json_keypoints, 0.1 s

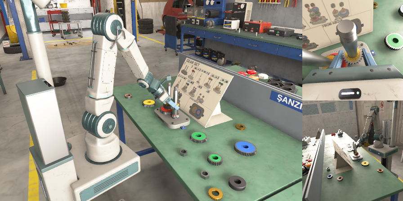R 501 -5 102, 62 -34 -71, -49 -87 0, 54. Base. Camera -275 -767 644, 56 70 -43, 77 -63 -2
{"arm": {"points": [426.8, 35.7, 187.3, 518.5, 27.0, 102.1, 482.8, -37.2, 101.9]}, "base": [0.0, 0.0, 0.000]}

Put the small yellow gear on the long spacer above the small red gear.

{"arm": {"points": [425.6, 36.2, 185.9, 514.4, 22.4, 100.6, 484.4, -31.6, 100.4]}}
